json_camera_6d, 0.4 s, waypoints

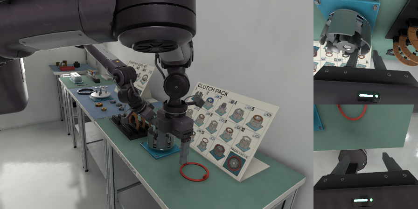R 45 140 608, -3 94 33, 58 29 -76, 88. L -6 90 935, 51 62 60, -55 -31 78, 38. Base. Camera 495, 3 -94 -33
{"right": {"position": [0.045, 0.140, 0.608], "rotation": [0.815, -0.166, 0.555, 0.578, 0.288, -0.763], "gripper": 0.088}, "left": {"position": [-0.006, 0.090, 0.935], "rotation": [-0.665, 0.725, -0.179, -0.546, -0.308, 0.779], "gripper": 0.038}, "base": [0.000, 0.000, 0.000]}

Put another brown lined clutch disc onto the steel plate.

{"right": {"position": [0.045, 0.141, 0.608], "rotation": [0.815, -0.166, 0.555, 0.578, 0.287, -0.764], "gripper": 0.088}, "left": {"position": [-0.008, 0.085, 0.933], "rotation": [-0.637, 0.741, -0.215, -0.576, -0.272, 0.771], "gripper": 0.041}, "base": [0.000, 0.000, 0.000]}
